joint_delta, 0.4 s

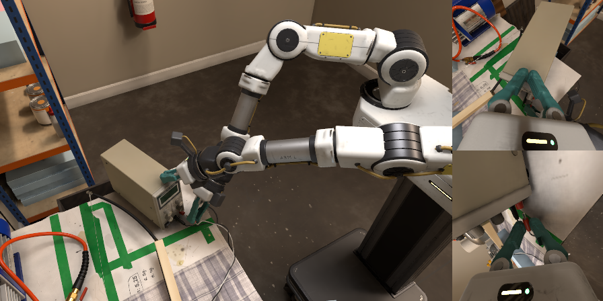R joints 40 79 32 86 -47 -12 76, 595 -233 25, 68 26 -68, -64 -25 -73, 7. L joints -34 88 20 24 -31 14 -13, 633 -281 171, 63 -53 -57, -76 -56 -33, 0. Torso joints 791. Camera 766 251 823, -33 -60 -73, -87 48 0

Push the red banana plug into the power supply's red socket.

R532529543472450542504493 L493534522448505522471500
